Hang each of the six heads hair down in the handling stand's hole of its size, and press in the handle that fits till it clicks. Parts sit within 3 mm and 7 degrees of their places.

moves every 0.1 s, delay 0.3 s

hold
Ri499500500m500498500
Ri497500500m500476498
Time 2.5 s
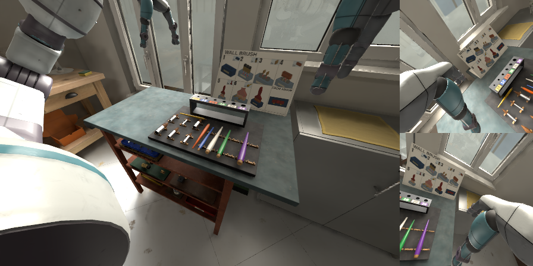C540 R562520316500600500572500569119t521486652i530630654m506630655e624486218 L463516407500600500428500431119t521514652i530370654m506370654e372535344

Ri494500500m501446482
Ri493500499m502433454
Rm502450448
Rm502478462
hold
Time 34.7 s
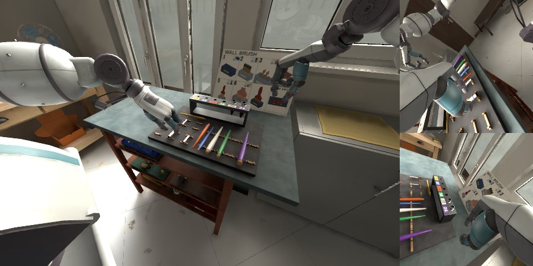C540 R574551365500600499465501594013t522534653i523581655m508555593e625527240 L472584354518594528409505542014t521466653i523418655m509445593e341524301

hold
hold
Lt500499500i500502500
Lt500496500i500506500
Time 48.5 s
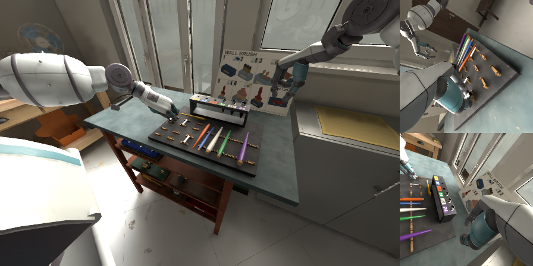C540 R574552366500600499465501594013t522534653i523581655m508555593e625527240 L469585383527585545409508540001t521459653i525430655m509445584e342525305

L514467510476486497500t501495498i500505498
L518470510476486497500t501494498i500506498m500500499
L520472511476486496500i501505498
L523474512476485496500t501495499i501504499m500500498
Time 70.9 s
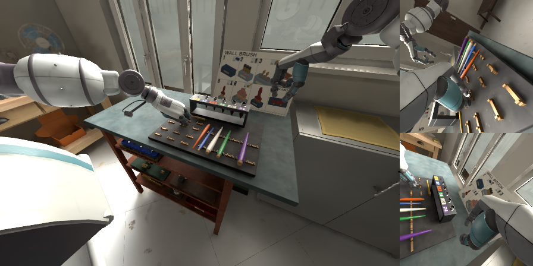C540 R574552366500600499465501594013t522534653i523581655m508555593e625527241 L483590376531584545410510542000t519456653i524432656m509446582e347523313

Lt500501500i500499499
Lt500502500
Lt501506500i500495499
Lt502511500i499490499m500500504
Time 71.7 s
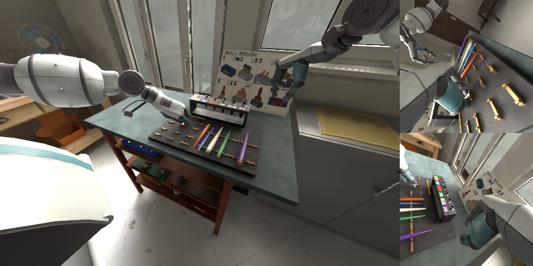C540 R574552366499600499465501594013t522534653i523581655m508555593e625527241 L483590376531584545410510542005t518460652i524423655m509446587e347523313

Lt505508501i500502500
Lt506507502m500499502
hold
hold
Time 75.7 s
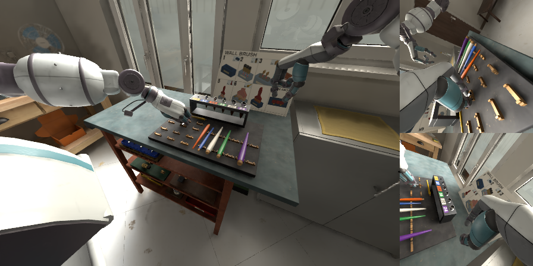C540 R574552366500600499465501594013t522534653i523581655m508555593e625527240 L483588376530584544410511542000t521455653i525431655m509446585e347523313

L504475511478487497500t501495499m500499499
L504476513476486497500
L505477515476486497500
L506479516476486497500
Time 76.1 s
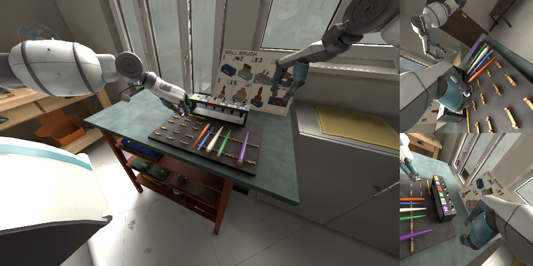C540 R574551365500600499465501594013t522534653i523581655m508555593e625527240 L484576378528592528406520526000t521455653i525431655m509446584e348523315

L505481518476486498500
L506482519476486498500
L506482520477486497500
L506484520477485497500
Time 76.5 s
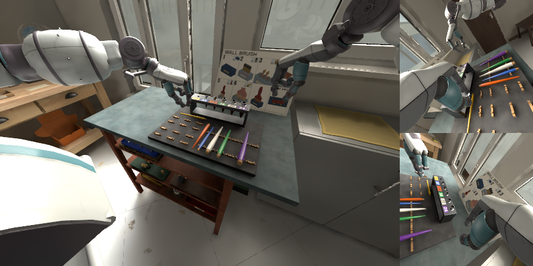C540 R574551365500600499465501594013t522534653i523581655m508555593e625527241 L486567383528596499404528497000t521455653i525430655m509445584e353524322

L506486521477485497500
L507487521476486497500
L508490522476486498500t501494498i501506498m500500499
L508491523477486498500i501505499
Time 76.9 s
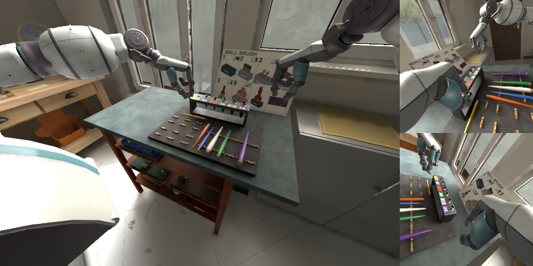C540 R574551365500600499465501594013t522534653i523581655m508555593e625527241 L489559391535590473409525467000t521455654i525430655m509445584e358526329

L508493523477486498500t501495499
L509495522477486497500t501494498i501506498m500500499
L509500521478486497500i501508497m500500498
L509506518480488498500t501492498i501508497m500499497
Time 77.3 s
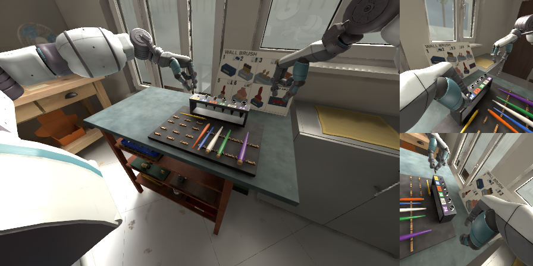C540 R574551365500600499465501594013t522534653i523581655m508555593e625527240 L493555399545575451419511442000t521455653i525430655m509445583e363529336

L508511512486491499500t501495499i500505499m500499498
L506514506492495499500i500504499m500500501
L503510502496497499500t501496499
Lm500501503
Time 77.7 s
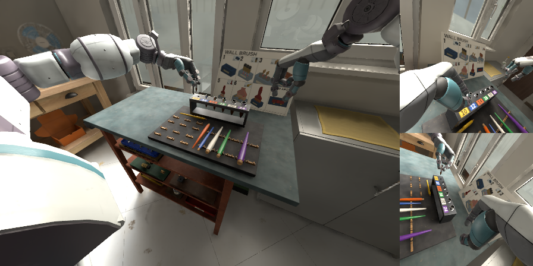C540 R574551365500600499465501594013t522534653i523581655m508555593e625527240 L497556406556558441430494429000t521455653i525431655m509444580e367532340

hold
hold
hold
L501506500
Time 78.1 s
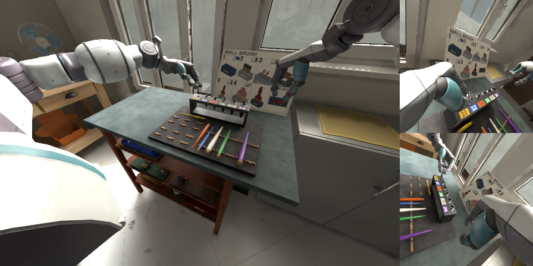C540 R574551365500600499465501594013t522534653i523581655m508555593e625527240 L498558407558555440432492427000t521455653i524430655m509445583e367533340

L501511500
L501514500
L500514500
L500513500
L500510500
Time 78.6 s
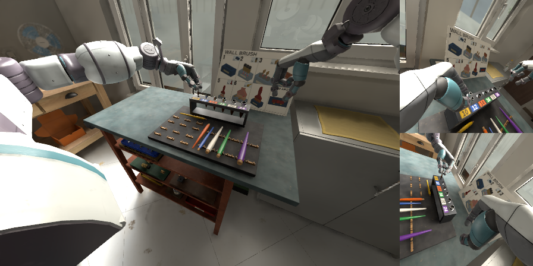C540 R574551365499600499465501594013t522534653i523581655m508555593e625527240 L498561407558555440432493427000t521455653i524430655m509445583e367533340

L500508500
L500507500
L500504500
hold
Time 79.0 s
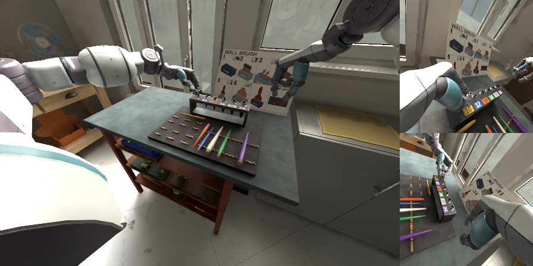C540 R574551365500600499465501594013t522534653i523581655m508555593e625527240 L498566407558555440432492427000t521455653i524430655m509445583e367533340

hold
Lt500498499i500502499
Lt499500500i500501500
Lt500501500i500499500
hold
Lt501501500i500499500
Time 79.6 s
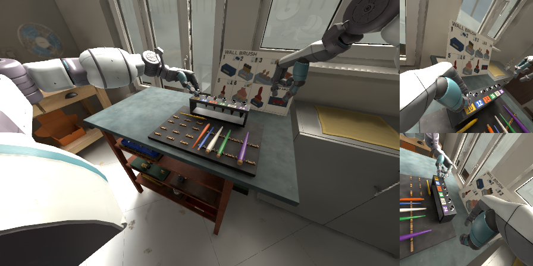C540 R574551365500600499465501594013t522534653i523581655m508555593e625527240 L498567407558555440432492427000t521456653i524430655m509445583e367533340

Lt501501500i500498500
Lt500505500i499494500
Lt500507500i499492500m500501504
Lt500505500m500500507
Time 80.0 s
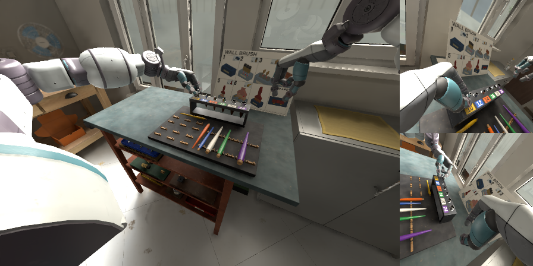C540 R574551365500600499465501594013t522534653i523581655m508555593e625527240 L498567407558555440432492427000t521457653i524429655m509445583e367533340

hold
Lm500500505
Lm500500503
hold
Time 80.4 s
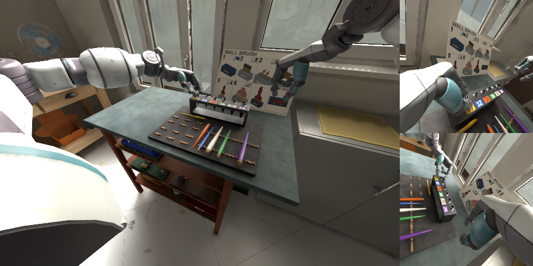C540 R574551365500600499465501594013t522534653i523581655m508555593e625527240 L498567407558555440432492427009t521463653i523421655m509446588e367533340

hold
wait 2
L498494499m500500501
L497488499
L496486499
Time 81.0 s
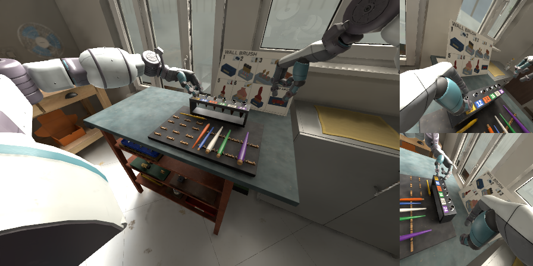C540 R574551365500600499465501594013t522534653i523581655m508555593e625527240 L498567407558555440432492427010t521463653i523421655m509446592e367533340

L497489499
L498494500
L500498500
hold
